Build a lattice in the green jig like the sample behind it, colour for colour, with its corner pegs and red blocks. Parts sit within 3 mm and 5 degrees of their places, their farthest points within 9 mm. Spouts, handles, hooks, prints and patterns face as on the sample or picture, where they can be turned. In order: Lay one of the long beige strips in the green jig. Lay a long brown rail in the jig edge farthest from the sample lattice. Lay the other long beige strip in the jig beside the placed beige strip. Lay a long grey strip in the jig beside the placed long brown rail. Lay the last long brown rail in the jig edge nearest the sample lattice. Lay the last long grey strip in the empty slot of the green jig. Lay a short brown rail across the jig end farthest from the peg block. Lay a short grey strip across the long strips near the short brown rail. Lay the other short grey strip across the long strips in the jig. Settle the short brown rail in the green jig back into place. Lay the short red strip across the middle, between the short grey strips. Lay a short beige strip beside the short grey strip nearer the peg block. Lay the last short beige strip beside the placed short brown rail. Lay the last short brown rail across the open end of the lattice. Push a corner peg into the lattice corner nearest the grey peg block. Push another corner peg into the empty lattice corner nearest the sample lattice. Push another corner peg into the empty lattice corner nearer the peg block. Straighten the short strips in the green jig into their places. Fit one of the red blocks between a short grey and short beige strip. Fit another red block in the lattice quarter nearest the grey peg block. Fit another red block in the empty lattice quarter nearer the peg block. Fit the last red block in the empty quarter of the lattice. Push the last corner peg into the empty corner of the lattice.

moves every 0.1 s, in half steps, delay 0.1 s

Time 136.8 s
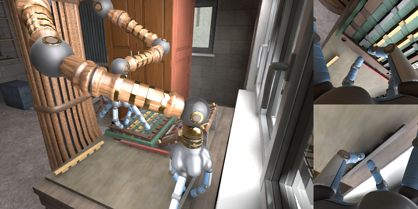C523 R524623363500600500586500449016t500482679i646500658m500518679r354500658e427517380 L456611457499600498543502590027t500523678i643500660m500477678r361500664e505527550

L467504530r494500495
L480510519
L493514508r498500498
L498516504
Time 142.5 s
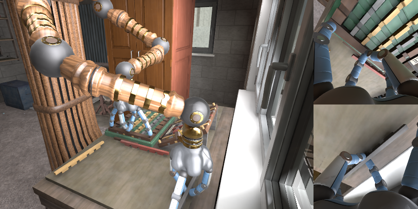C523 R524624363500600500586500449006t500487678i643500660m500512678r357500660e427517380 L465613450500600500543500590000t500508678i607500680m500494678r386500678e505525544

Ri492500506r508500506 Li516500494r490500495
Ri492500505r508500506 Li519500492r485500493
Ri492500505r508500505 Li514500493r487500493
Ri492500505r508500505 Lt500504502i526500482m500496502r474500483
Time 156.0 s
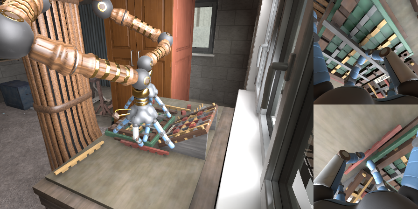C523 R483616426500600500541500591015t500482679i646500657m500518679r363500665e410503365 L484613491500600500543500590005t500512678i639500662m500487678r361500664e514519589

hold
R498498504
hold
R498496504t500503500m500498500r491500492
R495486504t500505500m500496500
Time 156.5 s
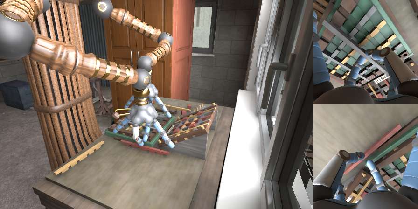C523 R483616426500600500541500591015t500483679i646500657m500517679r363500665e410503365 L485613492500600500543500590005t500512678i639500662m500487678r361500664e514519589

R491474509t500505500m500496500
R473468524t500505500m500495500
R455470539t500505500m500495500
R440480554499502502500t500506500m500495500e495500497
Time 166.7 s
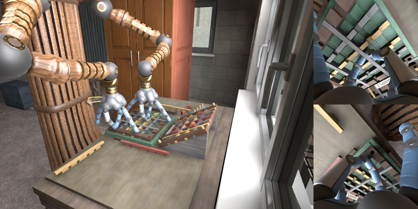C523 R445615459501600500543500590000t500496677i617500676m500508677r372500672e403516368 L485619491500600501543499590005t500512678i639500662m500488678r361500664e513522587

R503474495t500486502i521500487m500510502 L499510502t500502500m500498500
R521468482t500490502i515500489m500510502 Lt500502500m500498500
R539476467i506500495r495500495 L499506502t500502500
R558486452i508500493 L499492502m500498501e505490498
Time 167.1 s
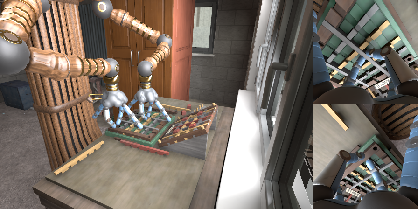C523 R449610456500600500543500590013t500483679i640500663m500516678r356500660e403513367 L485619491500600501543499590008t500514677i639500662m500486677r361500664e513522587

R572494439500498500500i505500496 L500476504t500502501e509482500
R575498434r495500496 L503464506t500501500
R575498434500498500500r495500496 L508462514i501500499r499500499
R574502436e522472498 L523470533500502500500t500501500i504500497m500499500r496500497
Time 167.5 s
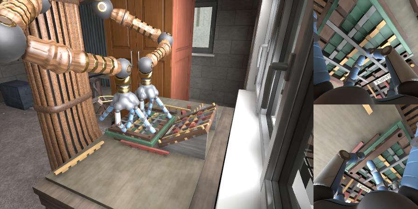C523 R466609440499600500542500591016t500482679i646500658m500518679r356500659e406503364 L486612493500600501543499590012t500516678i640500662m500484678r361500664e515518589

R576506437498498499500 L542482553t500501501i505500496m500498501r495500495
R567514445 L558492569499502502500t500501501r495500496
R554524457 L568496579t500501501i503500498r496500497
R531530474 L568500583500502500500e494464581
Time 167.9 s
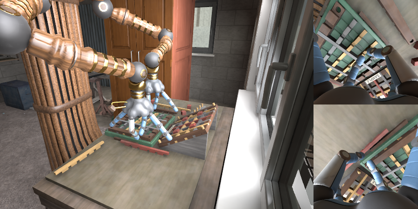C523 R481612428499600500541500591016t500482679i646500658m500518679r354500657e410500365 L498609506500600500544500590015t500517679i645500658m500483679r355500658e515512605

R511530488499500497500 L568500583500504500500r499500499e492462576
R501518498 L567500581e488466571
R499506502 L567500581500502500500e486468567
L569502582e483470564
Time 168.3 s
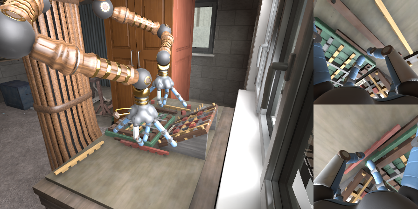C523 R483616426500600500541500591016t500482679i646500658m500518679r354500657e410502365 L511609522500600500546500589015t500518679i646500658m500483679r354500658e513505618

L568506579500502500500e482474557
L560514570
R497500501 L548522558500502500500
L530530537
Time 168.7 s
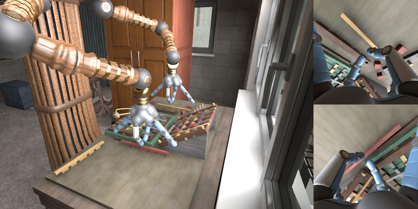C523 R483616426500600500541500591016t500482679i646500658m500518679r354500657e410503365 L525612538499600500548501588015t500518679i646500658m500483679r354500658e509500632

L512530516
L503518504
hold
L496500500501500498500
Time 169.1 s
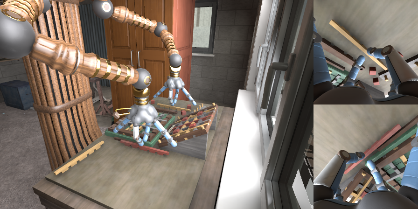C523 R483616426500600500541500591016t500482679i646500658m500518679r354500657e410503365 L528616542499600500548500588015t500518679i646500658m500483679r354500658e507501634

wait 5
L498500499
hold
hold
hold
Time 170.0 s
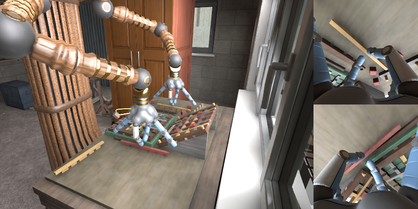C523 R483616426500600500541500591016t500482679i646500658m500518679r354500657e410503365 L528617541500600500548500588015t500518679i646500658m500483679r354500658e507502633

R496506498506500497500
R497512496515498494500
R495516493524500490500
R496516491527500488500
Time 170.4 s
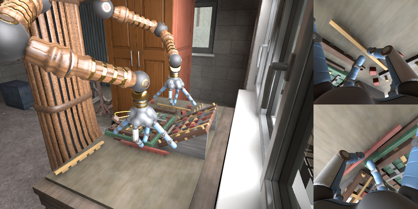C523 R483618426503600507540492591016t500482679i646500658m500518679r354500657e406504365 L528617542500600500548500588015t500518679i646500658m500483679r354500658e507502633

R497514494525500488500
R497514496518500492500e463516498
R497512496510500494500
R498510499
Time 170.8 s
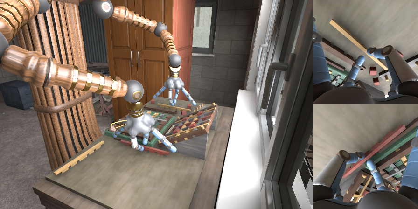C523 R483622425510597523539475589016t500482679i646500658m500518679r354500657e394509363 L528617541500600500548500588015t500518679i646500658m500483679r354500658e507502634

R496506495
R492500489
R489498483
R489498483
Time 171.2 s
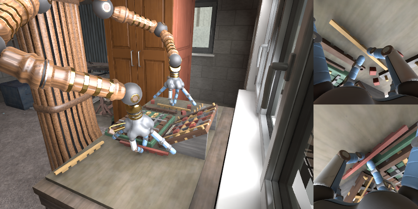C523 R482623423510597524539474588016t500482679i646500658m500518679r354500657e392509363 L528617541500600500548500588015t500518679i646500658m500483679r354500658e507502633

R494494490
R499490497
R501488503494500503500
R501488507484500507500
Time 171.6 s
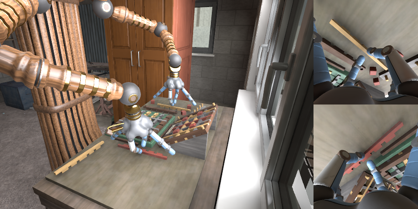C523 R481621421510597522539476589016t500482679i646500658m500518679r354500657e391508362 L528617541500600500548500588015t500518679i646500658m500483679r354500658e507502633

R501488510476500510500
R503488511473500512500
R504488509476500510500
R503488506482500508500
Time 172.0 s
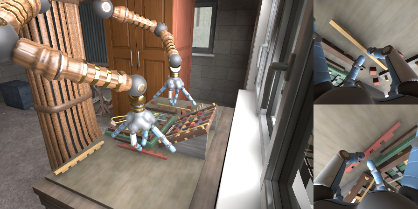C523 R482619422503600507540493591016t500482679i646500658m500518679r354500657e401504363 L528617541500600500548500588015t500518679i646500658m500483679r354500658e507502633

R498492504e536490509
R496496503497500501500
R497498501498500499500
hold
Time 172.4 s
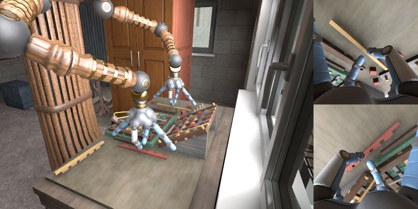C523 R482618423500600500541500591016t500482679i646500658m500518679r354500657e408502364 L528617541500600500548500588015t500518679i646500658m500483679r354500658e507502633

hold
R493510484 Lt500503500m500497500
R484518471 L497496501t500505500m500495500
R488518477 L498482499
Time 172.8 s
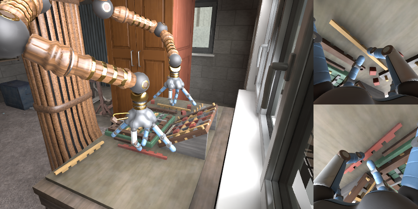C523 R481620420500600500540500591016t500482679i646500658m500518679r354500657e407502364 L528617542500600500548500588018t500519679i646500658m500481679r354500658e507502633

R493516492 L496468495
R498510499 L488462480
R499506497 L479462459
R501504487 L467472431500498500500e527502447
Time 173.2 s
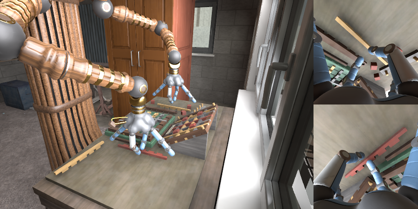C523 R480622418500600500540500591015t500482679i646500658m500517678r354500657e405503364 L526610538500600500548500588025t500523679i646500658m500478679r354500658e508499633

R500504475 L458484411e531514428
R502504471m499502502 L454492401500498500500e530522416
R502502471 L452498400e526526412
R501492482m498504503 L451500402500498500500e522528407
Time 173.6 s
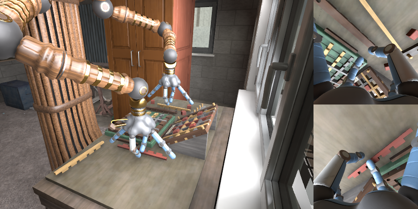C523 R481623413500600500540500591014t500482679i646500658m501516678r354500657e404502363 L517607516500600500546500589025t500523679i646500658m500478679r354500658e515503615

R499480493 L452498405e517526407
R497470501m500501500 L450498404e512526404
R497460501m500499499 L453498403498498499500e508524404
R496442498 L453498403e504522402
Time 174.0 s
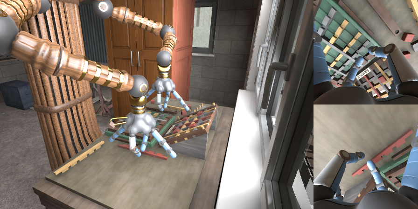C523 R481618412500600500540500591016t500482679i646500658m500519680r354500657e403500362 L508607497500600501546499589025t500523679i646500658m500478679r354500658e518507599

R494424494 L452500405498498499500e500520402
R484416484 L452498405e495518401
R472418476 L452498405498498499500e489518400
R460434464 L453498403e484514400
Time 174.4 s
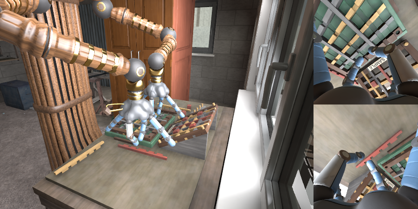C523 R479602409501600500540500591016t500482679i646500658m500518679r354500657e399490359 L498607475500600501544499590025t500523679i646500658m500478679r354500658e518511577

R452454451 L453498403e480512400
R442474440 L452498405497498501500e476510400
R437488433 L454498406e470508401
R433496431 L454498406498498499500e466504401
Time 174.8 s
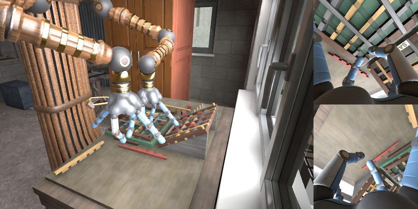C523 R468593397501600500540500591016t500482679i646500658m500518679r354500657e385480355 L487607453499600501543500590025t500523679i646500658m500478679r354500658e514514554

R432498428 L454500406e459504400
R429500426 L454502406498498499500e454504401
R430500429 L456508410e449502406
R436502435 L463524422e448508421
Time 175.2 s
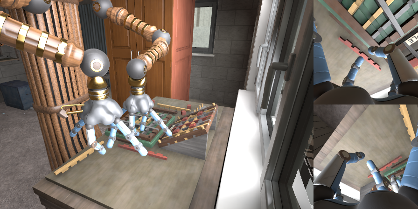C523 R451594378501600500540500592016t500482679i646500658m500518679r354500657e362474354 L476608429500600501541499591025t500523679i646500658m500478679r354500658e502514527

R444506444 L471540441496498498500e449518440
R460512460 L483544468e462520465
R477516476 L496538491e478518486
R490510492499500502500 L504520502
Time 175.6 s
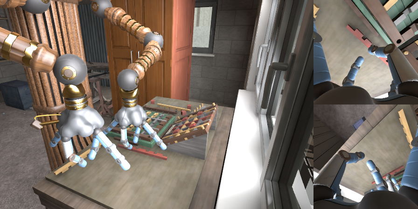C523 R442596369501600500540499591016t500482679i646500658m500518679r354500657e353472355 L472616420500600501540499591025t500523679i646500658m500478679r354500658e495517518

L502506505
hold
hold
hold
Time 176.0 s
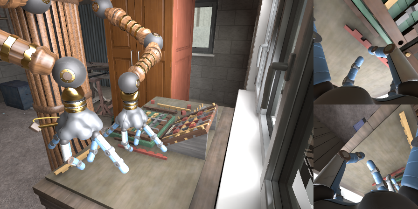C523 R442597368500600500540500591016t500482679i646500658m500518679r354500657e353473356 L473618420500600500541500591025t500523679i646500658m500478679r354500658e494518518

hold
hold
L500496504
hold
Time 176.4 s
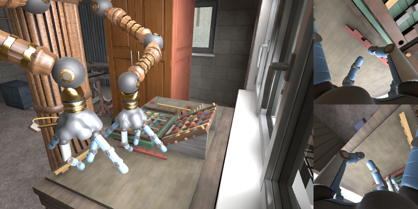C523 R442597368500600500540500591016t500482679i646500658m500518679r354500657e353473356 L472618420500600500541500591025t500523679i646500658m500478679r354500658e495518519

hold
hold
L497502514
L494506524499502502500
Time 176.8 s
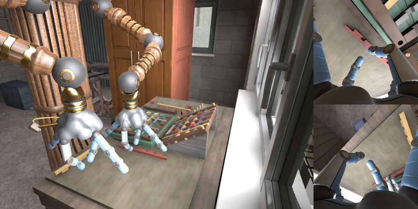C523 R442597368500600500540500591016t500482679i646500658m500518679r354500657e353473356 L472618421500600500541500591025t500523679i646500658m500478679r354500658e495518519

L493508528
L494508524
L496512516
L498516508
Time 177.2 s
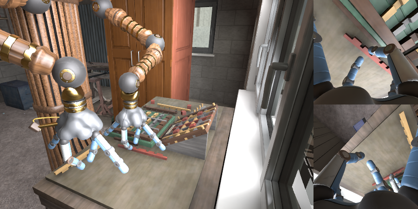C523 R442597368500600500540500591016t500482679i646500658m500518679r354500657e353473355 L471620426500600499541501591025t500523679i646500658m500478679r354500658e497520523

L499516502
L499512502
L496504498
L496500495
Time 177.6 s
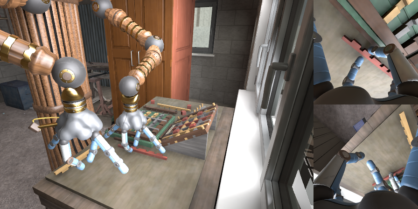C523 R442597368500600500540500591016t500482679i646500658m500518679r354500657e353473356 L471624426499600500541500591025t500523679i646500658m500478679r354500658e496522523

L494498494
L496500495
L498502499
L499502502
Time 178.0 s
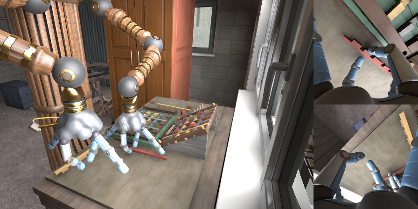C523 R442597368500600500540500591016t500482679i646500658m500518679r354500657e353473356 L471624424500600500541500591025t500523679i646500658m500478679r354500658e494522522

L500502504
L500502504
hold
hold
Lt500496500m500505500
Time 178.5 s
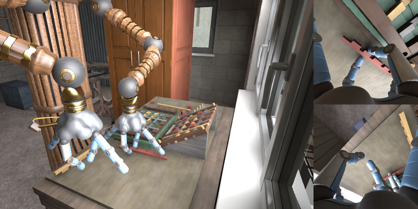C523 R442597368500600500540500591016t500482679i646500658m500518679r354500657e353473356 L471625424500600500541500591025t500522679i646500658m500478679r354500658e494523522

hold
Lt500495500m500505500
Lt500495500m500505500
Lt500495497m500508496r501500501
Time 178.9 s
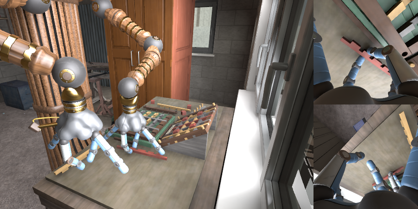C523 R442597368500600500540500591016t500482679i646500658m500518679r354500657e353473355 L471624424500600500541501591017t500518679i646500658m500482680r354500658e494523522

Lt500487491i496500503m500521486r505500504
Lt500478485i493500506m500533476r507500506
Lt500476484i492500506m500534475r508500506
Li492500506r508500506
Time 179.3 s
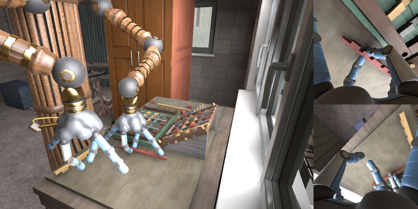C523 R442597368500600500540500591016t500482679i646500658m500518679r354500657e353473355 L471625424500600500541500591013t500517678i641500662m500484678r359500662e494523522

Li492500506r508500506
Li492500505r508500505
Li492500505r508500505
Li492500505r508500505
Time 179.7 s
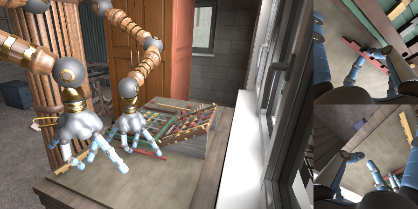C523 R442597368500600500540500591016t500482679i646500658m500518679r354500657e353473356 L471625424500600500541500591013t500517678i630500669m500484678r368500669e494523522

Li505500496r492500495
Li505500496r487500490
Lr487500490
Li505500495r494500495
